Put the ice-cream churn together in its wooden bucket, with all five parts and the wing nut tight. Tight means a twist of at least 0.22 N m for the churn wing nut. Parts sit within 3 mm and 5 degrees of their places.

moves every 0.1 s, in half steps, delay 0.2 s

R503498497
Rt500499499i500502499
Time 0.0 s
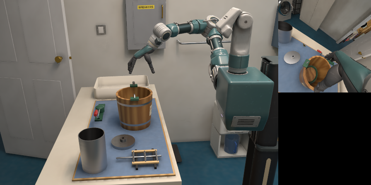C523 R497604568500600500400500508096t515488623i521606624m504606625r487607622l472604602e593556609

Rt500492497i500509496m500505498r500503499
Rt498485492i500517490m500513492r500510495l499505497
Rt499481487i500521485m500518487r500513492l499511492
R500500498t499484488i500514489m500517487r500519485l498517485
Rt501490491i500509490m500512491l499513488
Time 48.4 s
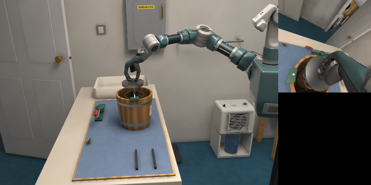C523 R485618579500600500411500546024t515526624i524565625m506565625r490543556l478542551e582567606

hold
hold
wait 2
R505508497
R507518495
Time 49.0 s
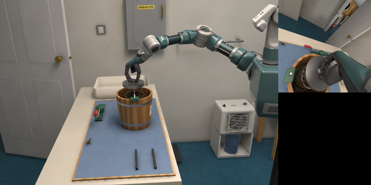C523 R486619580500600500411500546024t515526624i524565625m506565625r490543556l478542551e582568607

R505524497
R503524497
R502528498
R502532498
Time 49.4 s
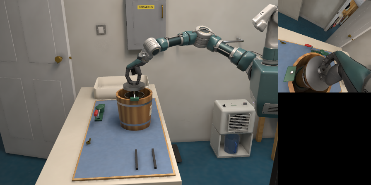C523 R486623580500600500411500546024t515526624i524565625m506565625r490543556l478542551e582569608

R502534498e494512501
R501536496e492512498
R501530494500500500500
R503524497
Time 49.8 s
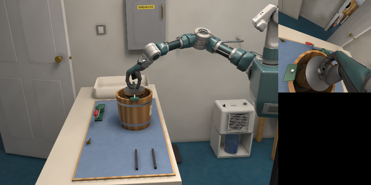C523 R486630581500600500411500546024t515526624i524565625m506565625r490543556l478542551e582572609

R502516498
R502514498
R503512497
R503510497
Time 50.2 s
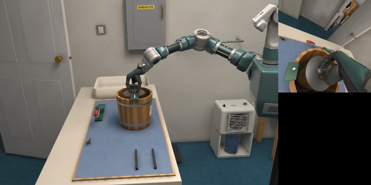C523 R486635580501600500411500546024t515526624i524565625m506565625r490543556l478542551e581573609

R500506498
hold
hold
R503502497
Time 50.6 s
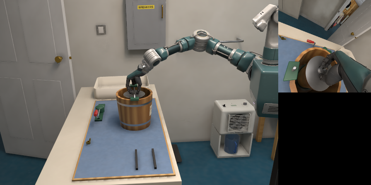C523 R486637580500600500411500546024t515526624i524565625m506564625r490543556l478542551e580575610

hold
Rt501512497i499494498m500494498
Rt500504499i500498499m500498499
R503498497t500499500i500501500m500501500
R503496497t500499500i500501500m500501500
R503492497t500498500i500502500m500502500
R502480498t500498500i500502500m500502500
R502468498t500495500i500506500m500507500r500499501l500499501
R502454498t500490500i500512500m500512500r500499502
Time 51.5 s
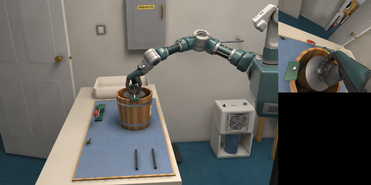C523 R486636580501600500411501546029t515523624i524567625m507567625r490543556l478542551e580574610

R501446496t500487500i500515500m500515500r500498506l500499504e504478491
R501446496t500491500m500511500r500499504l501499504
R501454496l501499506
R502474498r500500502
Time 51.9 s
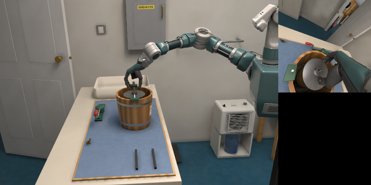C523 R486626580500600500411500546054t515512624i524581625m507581625r490541560l478540553e582571609

Rl500499504
Rr500500502l500500502
Rr500500502
Rr500500502
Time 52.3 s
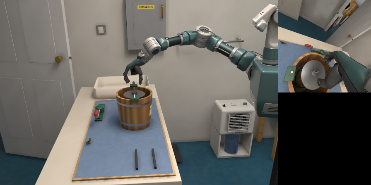C523 R486622580500600500411500546060t515509624i524584625m507584625r490541563l478539559e582569608

Rr500500502l501500500 B505498504
B513495511
B524492519
B533489525
B540486531
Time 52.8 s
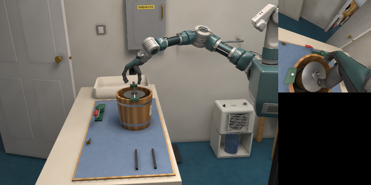C523 R483622579500600500410500545060t515509624i524584625m507584625r490541565l479539559e579569609

R501498496 B546484535
B549483538
B550483539
B549484539
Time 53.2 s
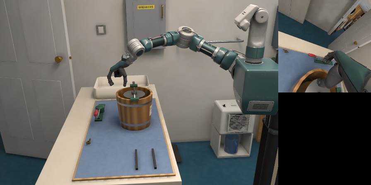C523 R462622573500600500407500536060t515509624i524584625m507584625r490541565l479539559e558569610

B546485536
B541486532
B534488527
B526491520
